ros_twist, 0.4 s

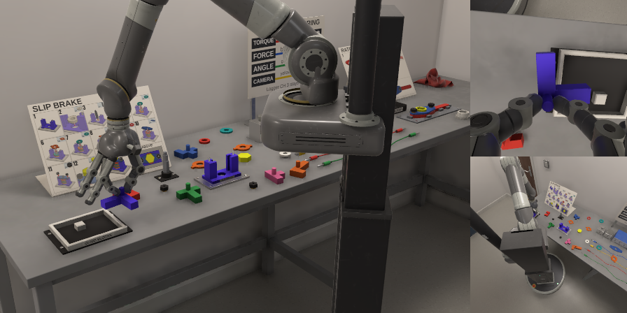R 567 29 911, 3 4 -100, 69 72 5, 10, tips 0 -19 176, 30 107 171, 0 14 178, -30 107 171. Base. Camera 34 1389 1582, 14 -92 -38, -99 -15 -1

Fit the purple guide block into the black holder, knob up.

twist: {linear: {x: 0.007, y: 0.029, z: 0.006}, angular: {x: 0.00, y: 0.00, z: -0.71}}
gripper: {position: 0.000}
thumb: {thumb_x: 0.000, thumb_y: 0.000, thumb_z: 0.000}
index: {index_x: 0.000, index_y: 0.000, index_z: 0.000}
middle: {middle_x: 0.000, middle_y: 0.000, middle_z: 0.000}
ring: {ring_x: 0.000, ring_y: 0.000, ring_z: 0.000}
cmd_vel: {linear: {x: 0.000, y: 0.000}, angular: {z: 0.000}}
